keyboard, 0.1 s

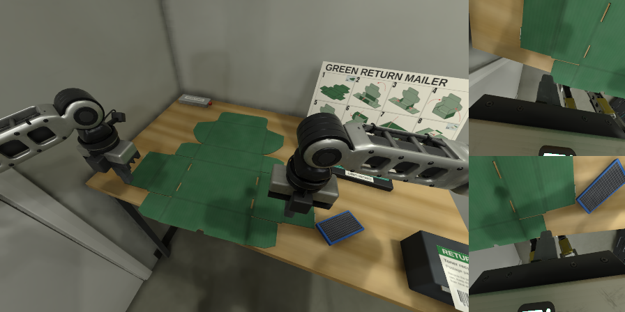R 121 386 195, 0 100 0, 97 0 -24, 0. L -281 401 296, 0 100 0, 97 0 -24, 0. Base. Head 1 47. Camera 1348, 0 73 68, 100 0 0

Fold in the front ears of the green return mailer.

R> d1 f25 L> d1 f23 w1
